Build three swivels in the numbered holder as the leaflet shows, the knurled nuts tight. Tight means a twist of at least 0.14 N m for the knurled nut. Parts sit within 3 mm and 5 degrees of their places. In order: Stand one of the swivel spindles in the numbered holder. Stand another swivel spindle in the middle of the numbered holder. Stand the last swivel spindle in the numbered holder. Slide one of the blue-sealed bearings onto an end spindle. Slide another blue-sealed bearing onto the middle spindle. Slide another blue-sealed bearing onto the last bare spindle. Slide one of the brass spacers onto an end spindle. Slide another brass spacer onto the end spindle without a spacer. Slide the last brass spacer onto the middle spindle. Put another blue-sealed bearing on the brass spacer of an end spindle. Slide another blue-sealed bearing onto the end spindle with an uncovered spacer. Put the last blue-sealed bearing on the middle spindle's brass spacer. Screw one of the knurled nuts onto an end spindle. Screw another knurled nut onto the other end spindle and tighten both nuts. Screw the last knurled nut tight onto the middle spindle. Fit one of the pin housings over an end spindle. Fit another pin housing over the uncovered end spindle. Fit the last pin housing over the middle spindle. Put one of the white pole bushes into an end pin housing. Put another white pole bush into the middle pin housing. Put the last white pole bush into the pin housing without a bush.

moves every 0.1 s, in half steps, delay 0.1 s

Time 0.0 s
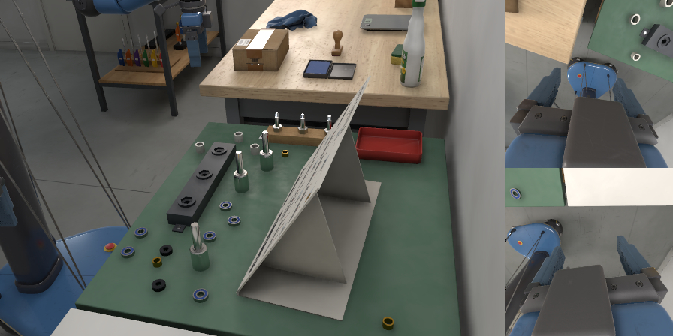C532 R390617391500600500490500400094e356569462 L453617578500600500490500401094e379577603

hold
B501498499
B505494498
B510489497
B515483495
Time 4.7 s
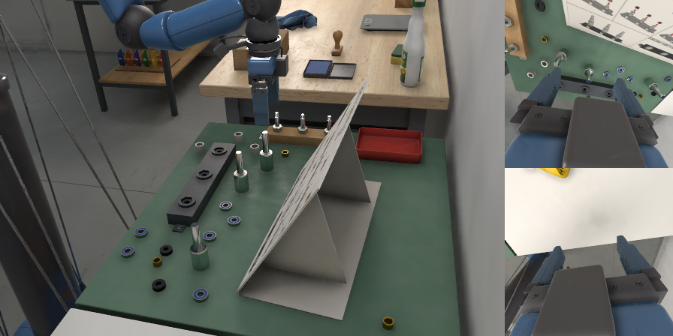C532 R409617312500600500476500403094e385569388 L497617489500600500476500403094e428577524

R517498563500496500460 L542498554500502500460
R524504585500494500500 L557506573
R530510597500494500468 L564510583500502500467
R530514599500492500500 L566512585
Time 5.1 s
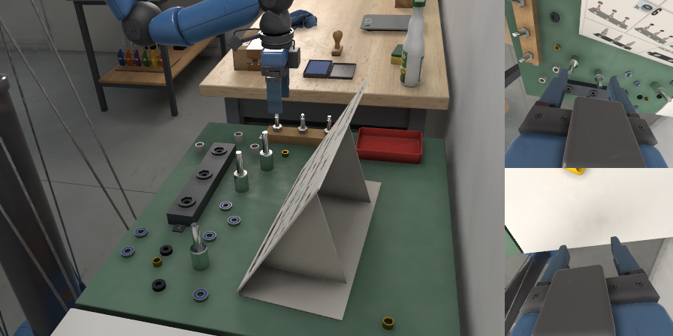C532 R412617325500600500479500402067e385575398 L506617499500600500475500403064e433575526

R528516599502492500500 L566512585500502498500
R528516597502492500500 L566512583500504498500
R528516597502494500500 L564514581
R524518599502494500500 L564516581
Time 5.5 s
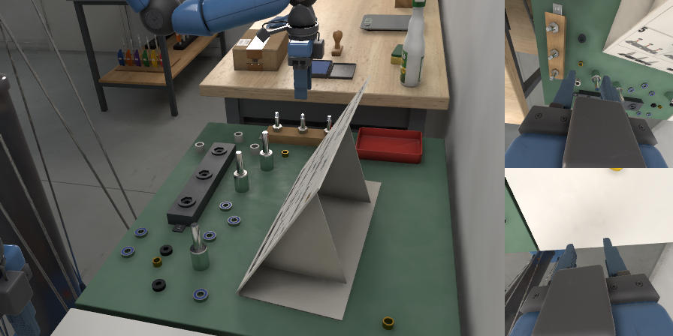C532 R418620344500600499484499401050e382581415 L519619516500600500473500404046e442571532

R522518599500492500500 L559518577500502498500
R519516601500492498500 L551520566
R513516601502494498500 L536518546
R509516601502494500500 L523514527
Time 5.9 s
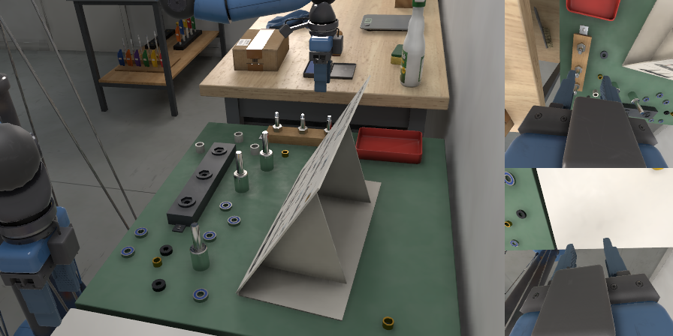C532 R424624369500600499490499400050e375584430 L533624535500600499472499404046e453564538

R505516600502492500500 L510508510502502498500
R501518600502492498500
R499518600502494498500 L498500498500500500500
R495516602502494500500
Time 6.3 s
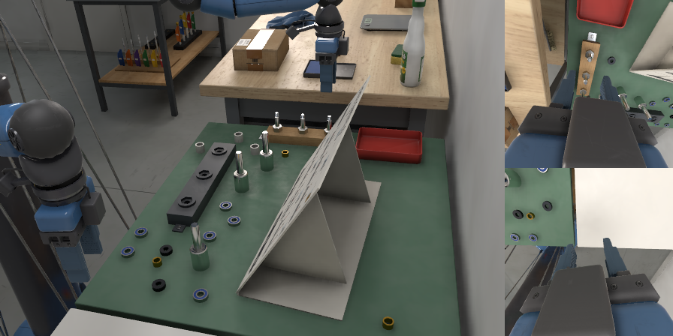C532 R425627391500600500496500400050e364583440 L536626538500600500471500404046e456562539

R495516602500492500500
R495516602500492500500
R493518602502494498500
R493520600502494498500
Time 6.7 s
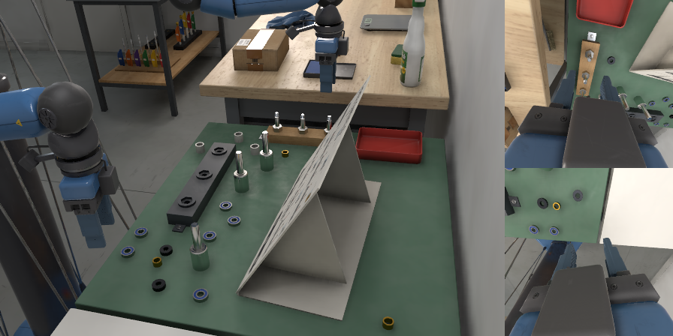C532 R424631411499600499500499400050e350581443 L536626538500600500471500404046e456561539

R494522592502494500500 L500498498
R496522578502494500500
R497520556
R498518536502498500500
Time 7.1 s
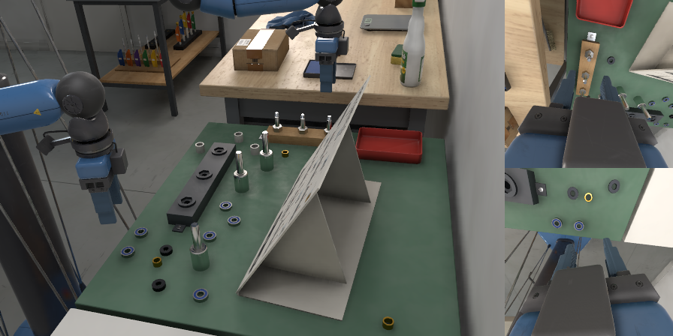C532 R423635434500600499506499400050e343579435 L536626538500600500471500404046e456561539

R499512518502498500500
R502504506
hold
hold
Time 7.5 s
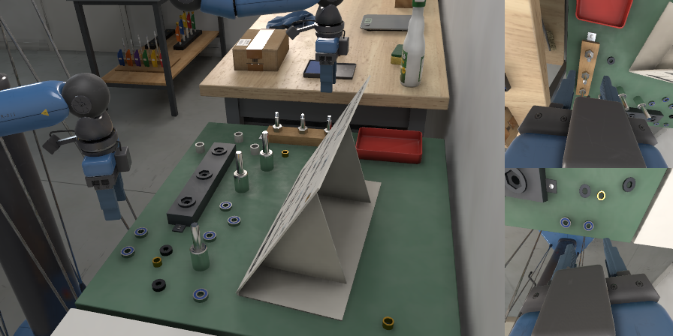C532 R422638438500600499507500400050e343579433 L536626538500600500471500404046e456561539

R500504500 L500504500
R500516500e500516500 L500516500e500518500
R500534500e500534500 L500532500e500536500
R500546500e500542500 L500546500e500544500
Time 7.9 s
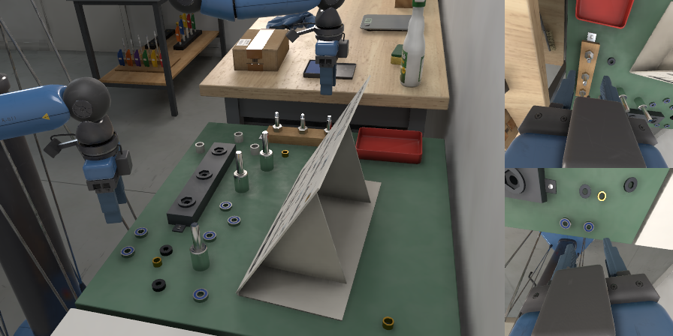C532 R422641438500600500507500400050e343581433 L536629538500600500471500404046e457563539

R500550500e500542500 L502552500e502540500
R500548500e500542500 L500548500e500540500
R500540500e500540500 L498538500e498542500
R500532500e498540500 L498532500e498542500
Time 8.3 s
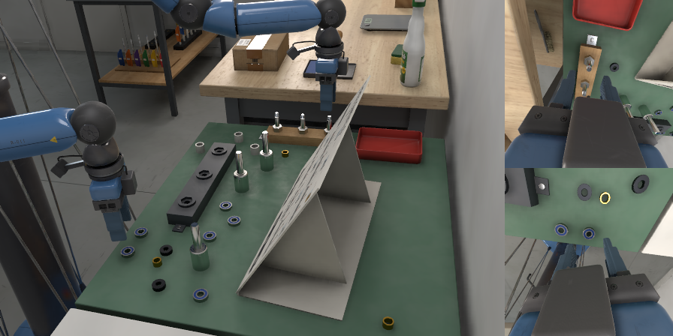C532 R422652438500600500507500400050e343590433 L536640538500600500471500404046e457572539

R500522500e498536500 L500522500e498538500
L500508500
hold
hold
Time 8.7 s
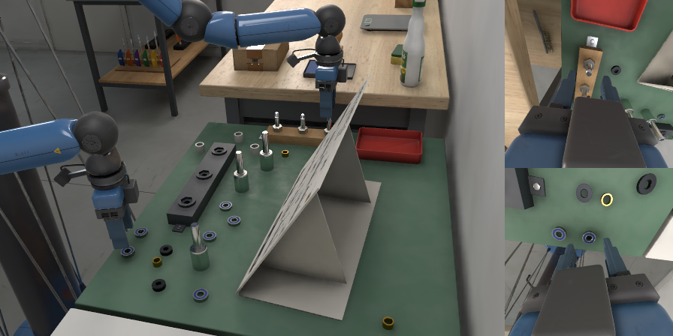C532 R422656438500600500507500400050e343597433 L536644538500600500471500404046e456579539

hold
hold
L494494504
L482486507
L461486512500498500500
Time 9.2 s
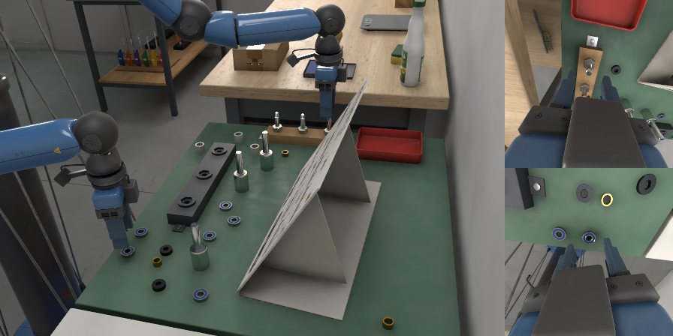C532 R423655438500600500507500400050e343597433 L536643538500600500471500404046e456579539

L445492516
L443500517500498500500
L449506516
L465512510
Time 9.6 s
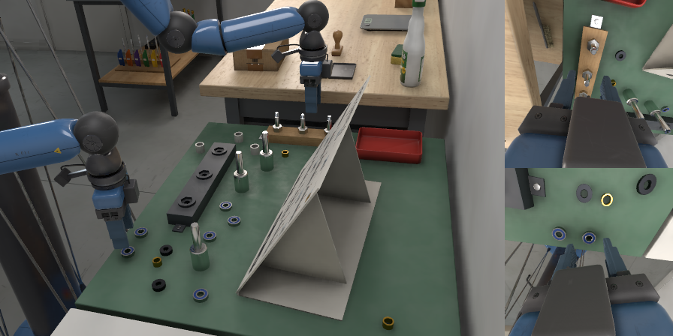C532 R423656438500600500507500400050e343597433 L527641541500600500472500404046e446587540

L482516505
hold
L498504502
hold
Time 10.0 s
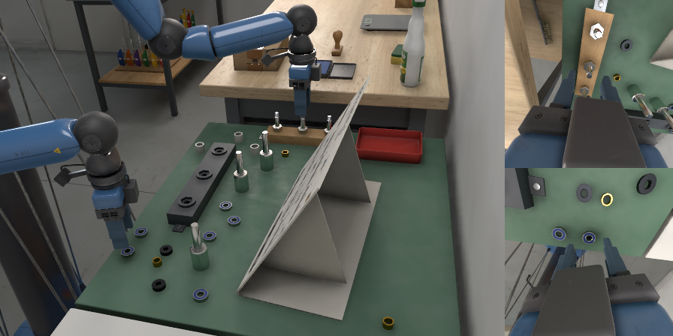C532 R422655438500600500507500400050e343597433 L521644543500600500472500404046e441590541

hold
L498510500502498500500
L498522498
L500538498500498500500
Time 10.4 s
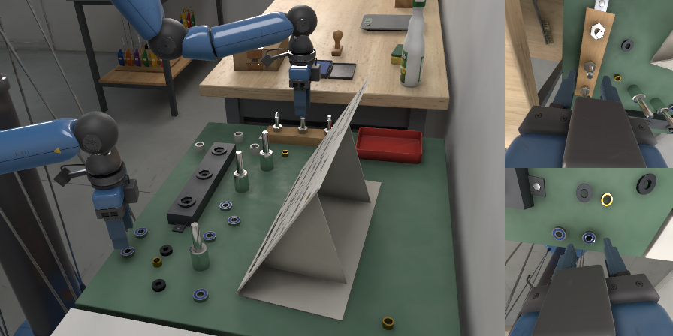C532 R422655438500600500507500400050e343597433 L521645543500600500473500404046e441590541

L500546498
L500544498500498500500
L498536500500498500460
L500524500500500500460
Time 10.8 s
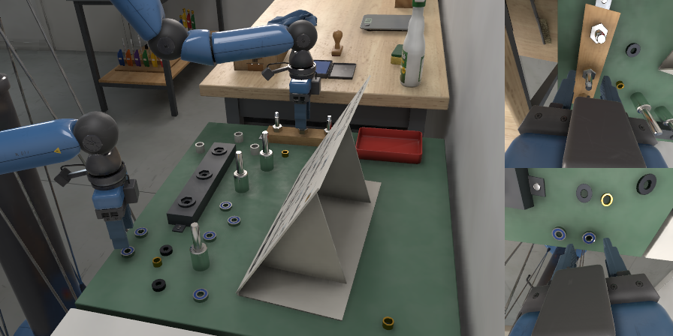C532 R423656438500600500507500400050e343597433 L520654543500600500474500403046e441590541

L500516500500500500460
hold
hold
L500500500500500500467
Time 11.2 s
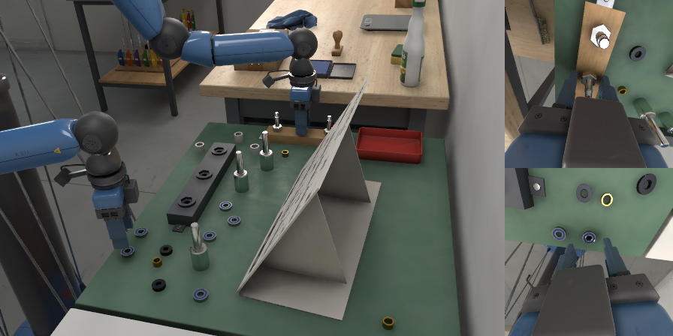C532 R422656438500600500507500400050e343597433 L520658543500600500475500403033e441589541

hold
hold
hold
L500482500
L498462500
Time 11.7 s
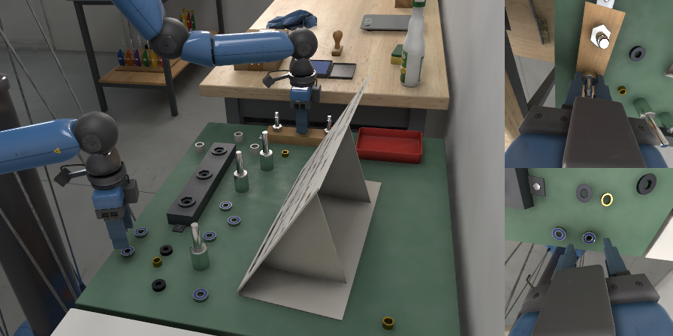C532 R422656438500600500507500400050e343597433 L520658543500600500475500403023e441589541

L492452498
L484452493
L459464484
L433480475500502500500
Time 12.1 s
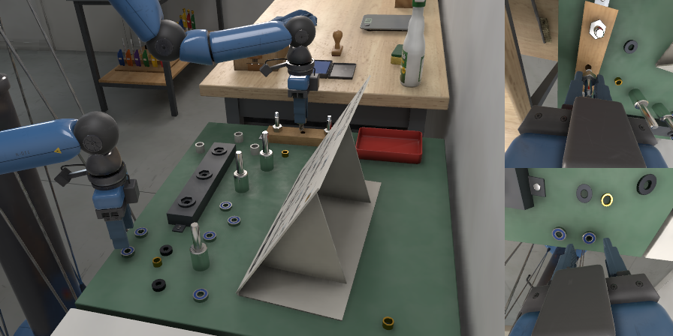C532 R423656438500600500507500400050e343597433 L519649542500600500475500403023e439591540

L413492468
L402496464
L396498461
L398500461
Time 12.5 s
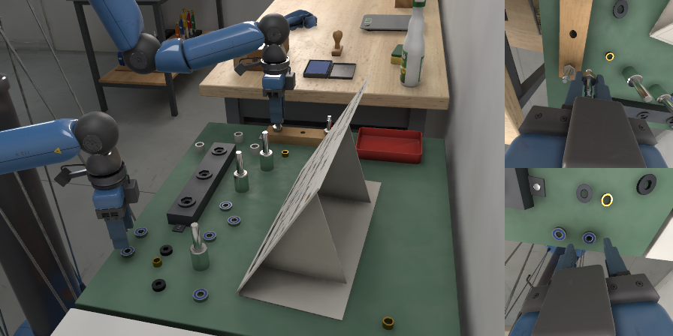C532 R423656438500600500507500400050e343597433 L501646535500600500474501404023e422598538

L398504461
L400506463
L407508466
L421510470
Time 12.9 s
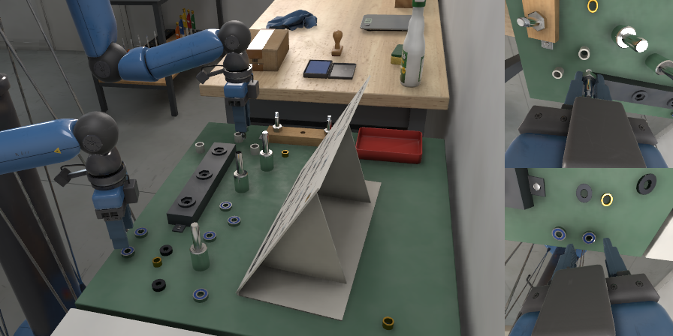C532 R422656438500600500507500400050e343597433 L479646527500600501474501403023e401601539

L443514479
L465514486
L484508493
hold
